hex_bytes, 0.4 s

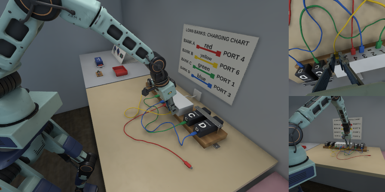R 124 451 539, 33 93 15, -41 -1 91, 16. Base. Camera 1368, -1 56 83, 100 3 0

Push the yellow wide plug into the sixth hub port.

7FF7FD7F9800800800C6E800800800
